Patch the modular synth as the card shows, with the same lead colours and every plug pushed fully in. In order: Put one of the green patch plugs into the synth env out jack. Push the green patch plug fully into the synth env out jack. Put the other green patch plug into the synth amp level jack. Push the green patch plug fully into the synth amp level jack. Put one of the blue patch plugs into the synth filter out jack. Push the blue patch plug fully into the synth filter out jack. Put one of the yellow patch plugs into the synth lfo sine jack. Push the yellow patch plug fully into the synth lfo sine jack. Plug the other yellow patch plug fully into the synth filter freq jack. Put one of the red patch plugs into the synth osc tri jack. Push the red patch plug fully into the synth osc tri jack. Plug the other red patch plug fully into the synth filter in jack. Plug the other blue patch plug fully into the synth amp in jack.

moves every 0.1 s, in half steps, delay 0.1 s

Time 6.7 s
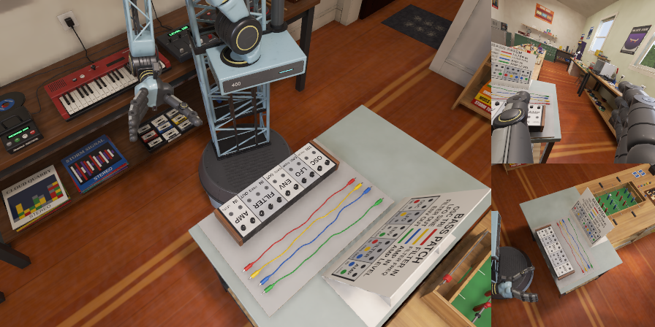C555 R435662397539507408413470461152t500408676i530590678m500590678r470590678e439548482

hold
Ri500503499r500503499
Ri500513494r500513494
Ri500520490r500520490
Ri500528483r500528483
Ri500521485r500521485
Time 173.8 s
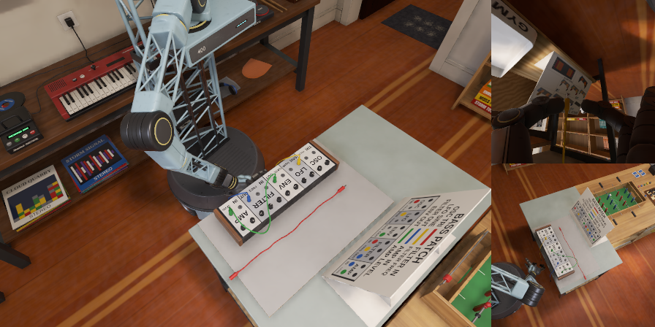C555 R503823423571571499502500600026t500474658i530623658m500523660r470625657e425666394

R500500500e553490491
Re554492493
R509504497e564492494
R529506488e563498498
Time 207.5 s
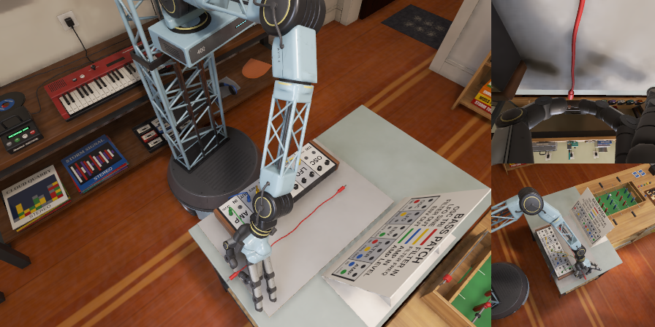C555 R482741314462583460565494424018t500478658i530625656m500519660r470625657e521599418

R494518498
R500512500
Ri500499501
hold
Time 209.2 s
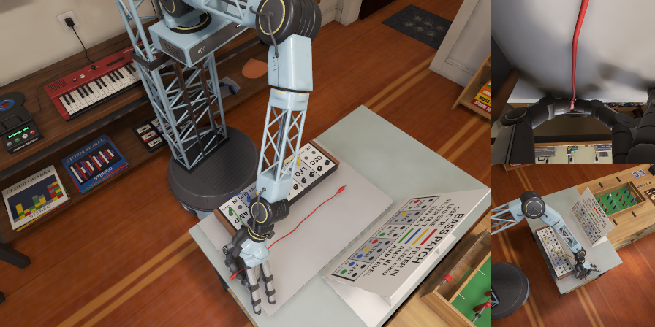C555 R482745313462584461565493424005t500483658i530625656m500511660r470622659e520601417

R500484500i500495505r500496503
R501478496t500505498i500493506m500494497r500497502
R504470495i500497503m500493496r500496503
R504466493t500506497i500497502m500492495r500494504
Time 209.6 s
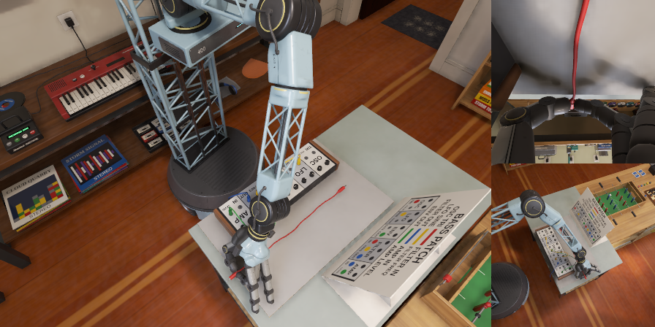C555 R482742313462584461565494424004t500484658i530619662m500511661r470617663e520598417

R506468493i500496503m500491495r500494504
R507472492i500494504m500490494r500494504
R506480493t500507496i500493505m500489494r500494504
R504486495i500493505r500494504
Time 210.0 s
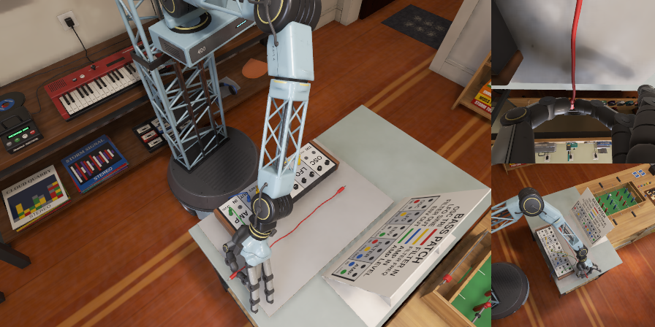C555 R483735312462584461564494424004t500484658i530614666m500511660r470610667e519594418

Rt500508495i500492505m500488493r500494504
Rm500487492r500493504
R500500500t500509495i500495503m500486492r500493504
Ri500494503r500493504
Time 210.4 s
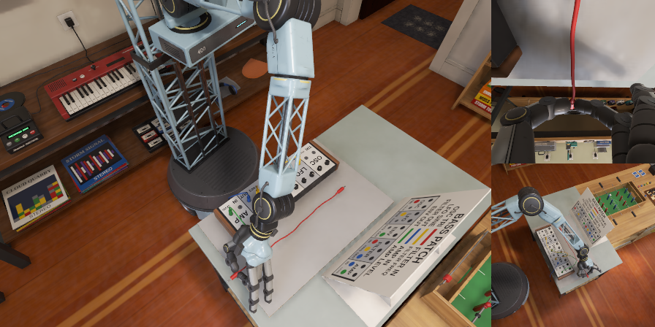C555 R483734311461584461564494424004t500484658i530605671m500511660r470603672e519594418

R504494499499498502500i500494503r500494503
R518466495502492509500
R536434492503486518500i500495502r500497501
R550408492503482524500t500510494i500495502m500484491
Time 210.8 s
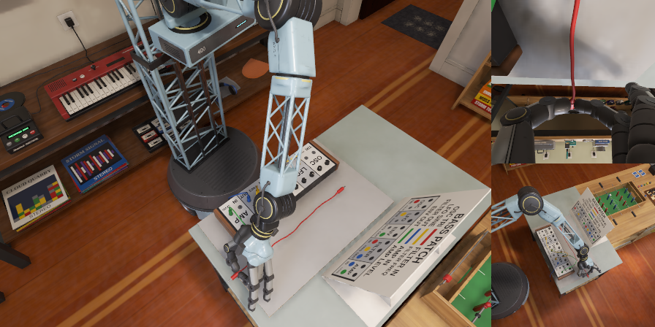C555 R486730311460583460567497426004t500484658i530599674m500511661r470596676e522591421

R557402496504480528500
R556398502504478528500t500512493m500482489
R555400510506478529500m500481487
R553400518507480527500t500513492i500501500m500480487r500502499
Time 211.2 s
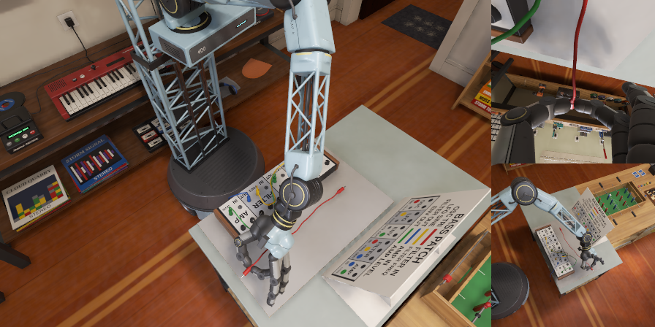C555 R496710310451576456577513437004t500484658i530595676m500511661r470595676e530584432

R555404527510480524500t500514491i500503499m500479486r500503499
R552404534511480520500i500504498m500478486r500504498
R549406544511480518500t500515491i500504498m500478485r500504498
R549412552512480516500m500477485
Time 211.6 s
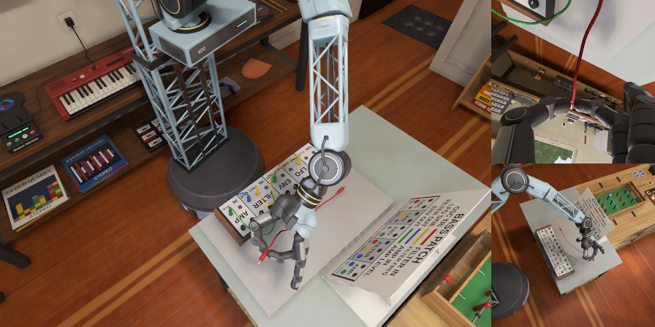C555 R507690316447571453582529450004t500484659i530598675m500511661r470598675e533572443

R551416559514482517500t500515490m500476484
R552420564514484515500
R551422565512484514500t500516489i500499500m500475482
R551424567512484514500m500474482r500499501
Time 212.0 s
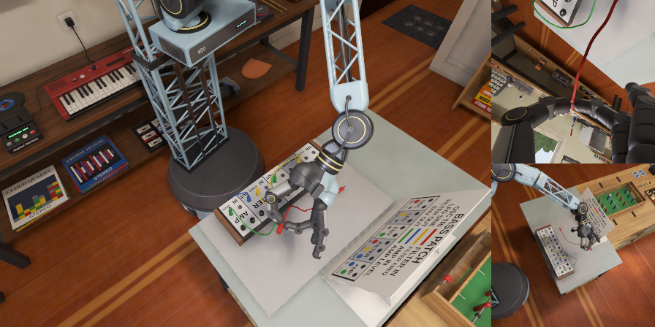C555 R518673328446569452584541465004t500484659i530600674m500511661r470600674e532559456

R550426571512484514500
R551428574514484515500t500517489i500498501m500473481r500498501
R550428576514484515500
R550428576514484515500t500518488i500498502m500472480r500497501
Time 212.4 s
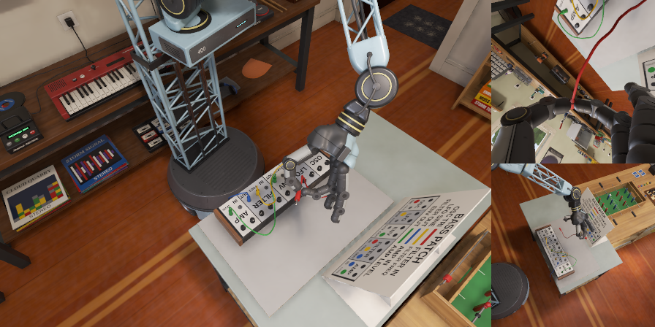C555 R528657343445568452583552480004t500484659i530598674m500511661r470598675e530547468

R549430575514482515500t500519487i500498501m500471478
R549430575516482515500
R548428577516482517500i500498501r500499501
R549426575518480518500
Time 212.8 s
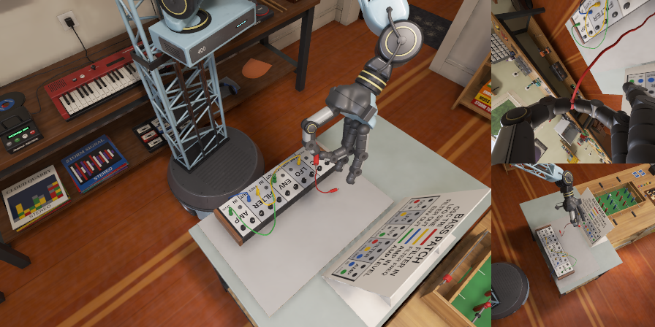C555 R538643358445568451579562496004t500484659i530596676m500511661r470596675e525537479

R545426574520478518500
R545424572520478518500
R546422570519478520500
R548420569518476522500
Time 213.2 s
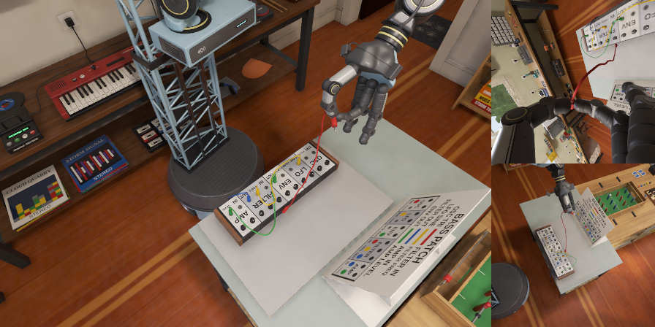C555 R547627373444567451569570517004t500484659i530595676m500511661r470596676e519529487

R548422569521476521500
R545424568521476521500
R539426566520476523500
R533434564520476523500
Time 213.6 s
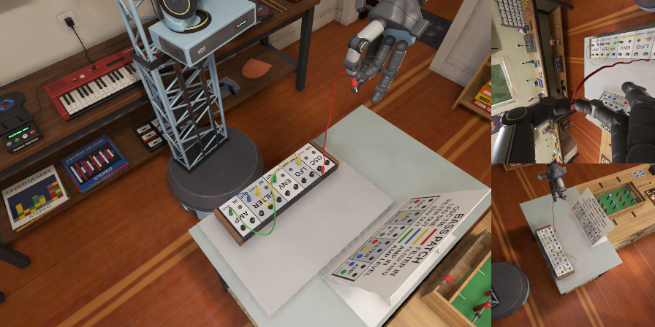C555 R556611387443566450553575538004t500484659i530595676m500511661r470595676e514524493

R526444560523476521500
R513458554523476521500
R500472550523476521500
R482488553523476521500
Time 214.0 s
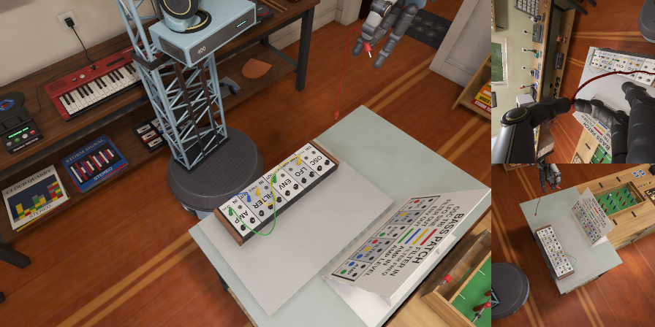C555 R561601399442565450533574558004t500484659i530595676m500511661r470595676e509521496

R464498558523476520500
R445508571524476518500
R434512582523476515500e428460533
R431516590523478515500
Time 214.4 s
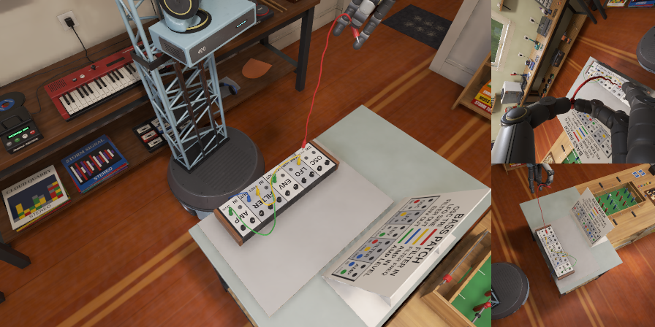C555 R553601412443565450512567574004t500484659i530595676m500511661r470595676e497513501

R431520590523480513500
R430524588523480513500
R429526585521480513500
R431530586523478513500
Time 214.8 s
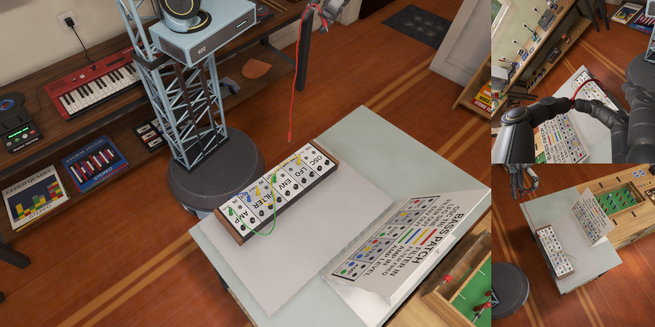C555 R539605431445567451493555583004t500484659i530595676m500511661r470595676e481507506

R436538581525478516500
R452546563525476516500
R471552541524476518500
R489566522523474520500
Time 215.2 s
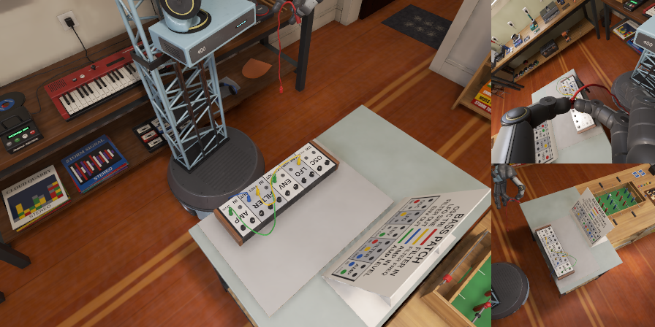C555 R528614445446569452472540587004t500484659i530595676m500511661r470595676e472504508

R502580507521472519500
R507594498520472518500
R509602497516470515500
R509610497514468515500e579528501
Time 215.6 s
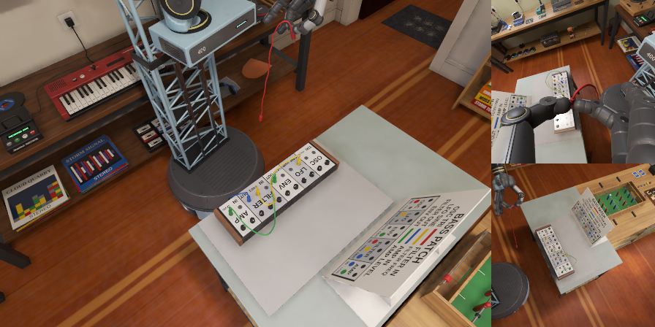C555 R528630447446568451451522584004t500484659i530595676m500511661r470595676e485508507

R511612497514468515500e583534502
R514612496512470514500
R517610491509470511500
R519604485508466509500
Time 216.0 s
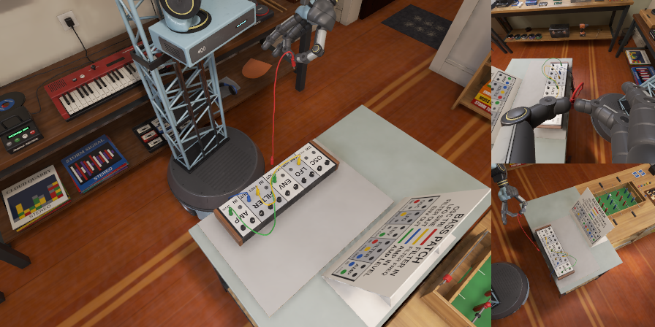C555 R531654446450567445432508573004t500484659i530595676m500511661r470595676e503516507

R525596480507464506500
R532578470505462506500
R538564463503460503500
R542554458501460502500
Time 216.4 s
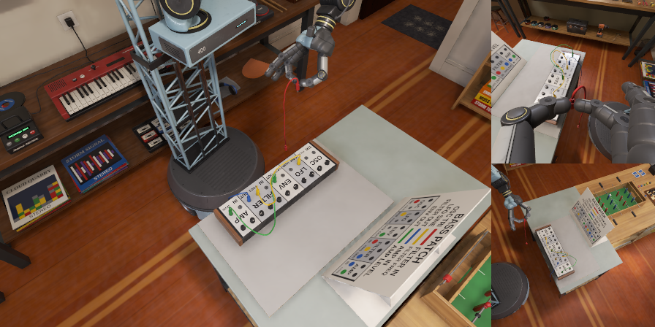C555 R537672440460566436416501554004t500484659i530595676m500511661r470595676e516525506

R543550454501460502500
R548556450501460502500e549540504
R549566448501462502500
R542580452500472500500
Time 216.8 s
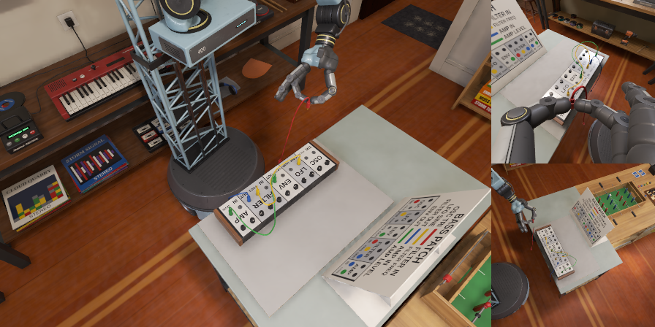C555 R546684431477566428404498529004t500484659i530595676m500511661r470595676e527534505

R532594457
R519600464499494498500
R512600472
R507588483
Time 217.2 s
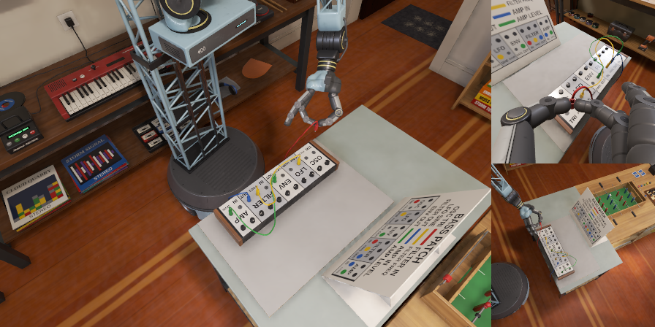C555 R552704422483566426402497520004t500484659i530595676m500511661r470595676e543551503

R502574492
R503556497
R501542498
R502528499
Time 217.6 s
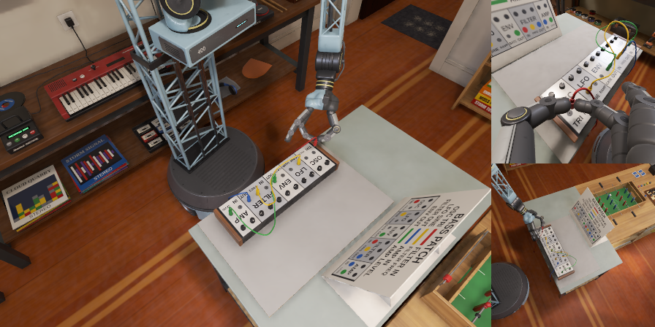C555 R552718421484565426402498520004t500484659i530595676m500511661r470595676e550563503

R500520500t500516490i500498501m500475483r500498501
Rt500512492i500495502m500480487r500496502
Rt500509494m500485491r500496501
Ri500498500r500499500
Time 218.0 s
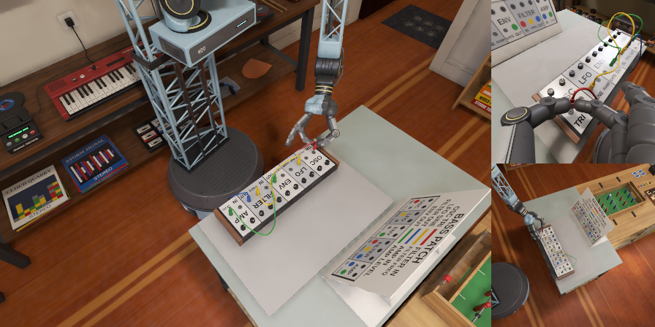C555 R553722421484565426402498519004t500484659i530592677m500511661r470593677e552566503

R500500500i500501499
hold
hold
Ri500502499r500502499
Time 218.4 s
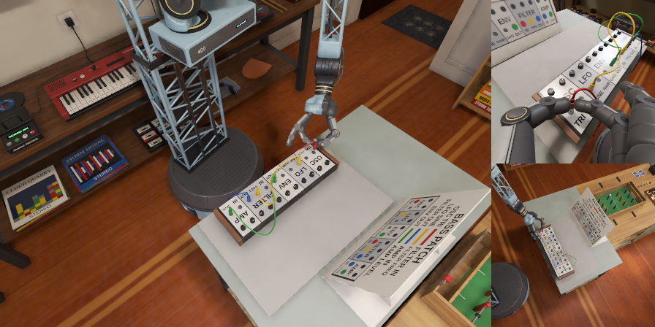C555 R553722421484565426402498519004t500484659i530592677m500511661r470592677e552566503

hold
hold
hold
hold
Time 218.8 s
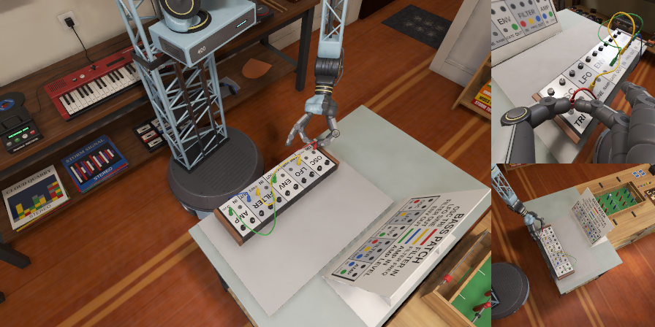C555 R553722421484565426402498519004t500484659i530594676m500511661r470594676e552566503

hold
hold
hold
hold
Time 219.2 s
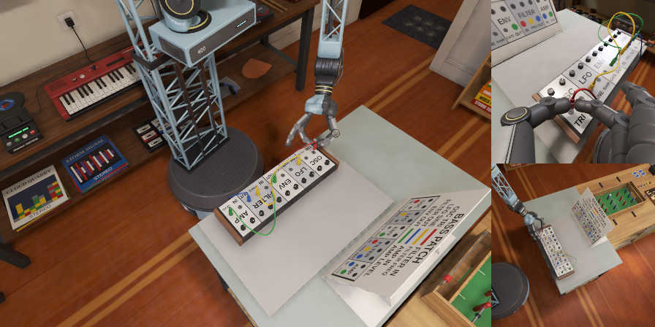C555 R553722421484565426402498519004t500484659i530594676m500511661r470594676e552566503

hold
hold
hold
hold
